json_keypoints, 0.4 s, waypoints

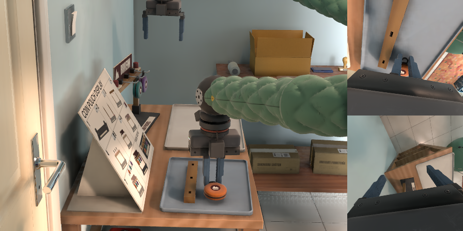R 831 -419 226, 0 0 -100, -100 9 0, 110. L 630 286 32, 1 0 -100, -98 -20 -1, 17. Camera 597 1504 611, 10 -94 -33, -99 -10 1
{"right": {"points": [830.5, -418.5, 346.1, 895.6, -424.5, 226.3, 766.1, -412.5, 225.9]}, "left": {"points": [628.9, 287.0, 152.3, 611.5, 282.7, 32.2, 647.8, 290.1, 32.4]}}

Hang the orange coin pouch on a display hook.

{"right": {"points": [830.5, -418.8, 345.9, 895.7, -424.9, 226.1, 766.2, -413.0, 225.6]}, "left": {"points": [630.3, 207.4, 201.6, 662.4, 194.9, 85.5, 688.5, 210.7, 95.5]}}
